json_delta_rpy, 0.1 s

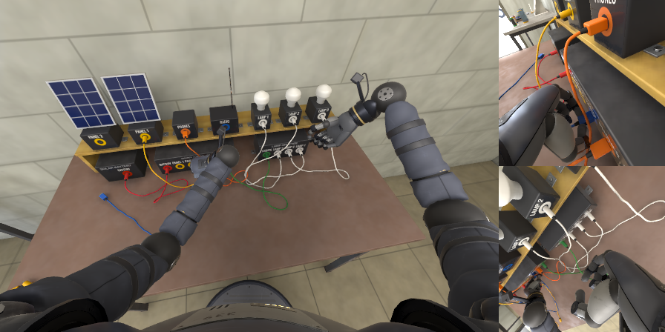R 561 -182 233, -17 95 -26, 28 -20 -94, 7, tips 18 31 106, 18 63 108, 6 44 74, -10 41 66, -21 39 59. L 589 182 31, 40 5 -92, 7 -100 -2, 5, tips 15 -32 107, 18 -60 110, 7 -45 62, -10 -42 56, -22 -41 51. Base. Head 0 53. Camera 119 -1 656, 61 0 -79, 0 -100 0

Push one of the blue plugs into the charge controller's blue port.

{"right": {"grip": 0.08}, "left": {"position": {"x": -7.5, "y": -1.1, "z": 0.3}, "grip": 0.00}}
